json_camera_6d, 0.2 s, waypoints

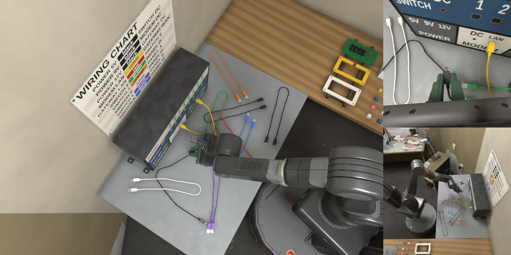R 8 96 1052, -50 16 85, 20 -93 29, 12. Base. Camera 1878, -1 -30 -95
{"arm": {"position": [0.008, 0.096, 1.052], "rotation": [-0.844, -0.317, -0.432, 0.201, -0.935, 0.292], "gripper": 0.012}, "base": [0.000, 0.000, 0.000]}

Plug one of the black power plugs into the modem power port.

{"arm": {"position": [0.004, 0.084, 1.054], "rotation": [-0.816, -0.417, -0.400, 0.327, -0.904, 0.276], "gripper": 0.000}, "base": [0.000, 0.000, 0.000]}
